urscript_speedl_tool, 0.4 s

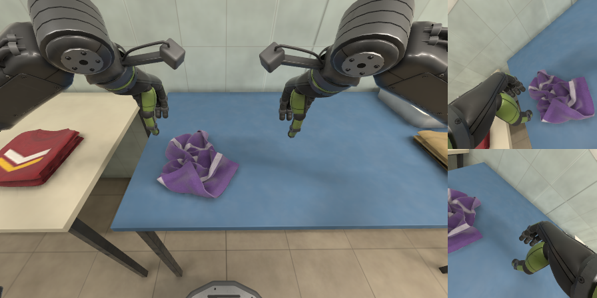R 150 250 334, 1 100 -1, 1 1 100, 47, tips 15 16 124, 21 78 126, 4 78 126, -13 78 122, -28 80 109. L -149 247 337, 1 100 0, 0 0 -100, 47, tips 15 -16 124, 21 -78 125, 4 -78 125, -12 -78 121, -28 -80 110. Base. Head 0 45. Camera 1249, 0 71 71, 100 0 0

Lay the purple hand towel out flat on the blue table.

speedl(in_tool([0.000, 0.000, 0.000, 0.00, 0.00, 0.00]), a=5) # right
rq_move(130) # right
set_thumb([0.000, 0.000, 0.000]) # right
set_index([0.000, 0.000, 0.000]) # right
set_middle([0.000, 0.000, 0.000]) # right
set_ring([0.000, 0.000, 0.000]) # right
set_little([0.000, 0.000, 0.000]) # right
speedl(in_tool([0.000, 0.000, 0.000, 0.00, 0.00, 0.00]), a=5) # left
rq_move(131) # left
set_thumb([0.000, 0.000, 0.000]) # left
set_index([0.000, 0.000, 0.000]) # left
set_middle([0.000, 0.000, 0.000]) # left
set_ring([0.000, 0.000, 0.000]) # left
set_little([0.000, 0.000, 0.000]) # left
set_base([0.006, 0.065, -0.002])
set_head([0.00, 0.00])
